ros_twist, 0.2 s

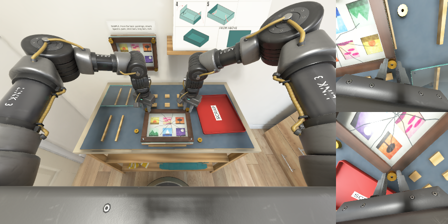R 546 -117 74, 0 0 -100, 56 83 0, 26. L 545 127 75, 0 0 -100, 43 90 0, 22. Base. Head 0 53. Camera 125 0 597, 61 0 -79, 0 -100 0

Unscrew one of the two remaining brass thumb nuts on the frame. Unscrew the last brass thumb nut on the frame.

right_twist: {linear: {x: 0.000, y: 0.000, z: 0.000}, angular: {x: 0.00, y: 0.00, z: 0.00}}
right_gripper: {position: 0.037}
left_twist: {linear: {x: 0.000, y: 0.000, z: 0.000}, angular: {x: 0.00, y: 0.00, z: 0.00}}
left_gripper: {position: 0.037}
cmd_vel: {linear: {x: 0.000, y: 0.000}, angular: {z: 0.00}}
head: {pan: 0.00, tilt: 0.00}
